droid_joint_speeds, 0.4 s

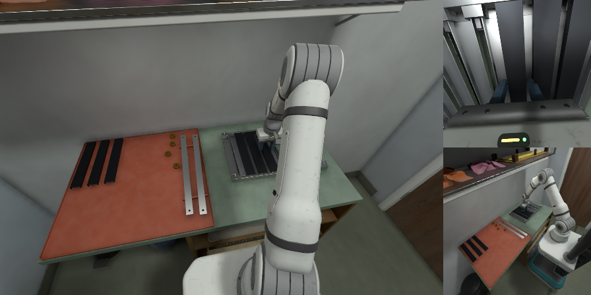R joints 20 39 103 2 34 -20, 575 -185 848, 5 0 -100, 2 100 0, 42. Torso joints 488. Base. Camera 2 135 1519, 67 -13 -73, -19 -98 0

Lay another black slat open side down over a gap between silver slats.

[-0.04, -0.12, 0.02, -0.01, 0.10, 0.05, 0.52, 0.000, 0.000, 0.000, 0.000]
